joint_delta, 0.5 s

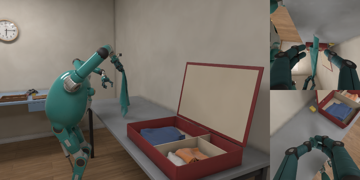R joints 148 39 -77 95 98 -107 -161, 441 -2 454, 54 -23 -81, -42 -91 -2, 0, tips 0 -5 142, 12 6 144, -12 6 144. L joints 89 144 -91 137 -14 47 -1, 294 310 255, 38 -73 -57, 89 45 1, 49, tips 0 34 145, 12 -33 147, -12 -33 147. Torso joints 439. Base. Camera 464 -1794 608, 5 98 -18, 100 -5 0

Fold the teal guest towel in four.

Rt500517490i500484492m500486493 L500500500500500500500501t500500500i500500500 B500500500
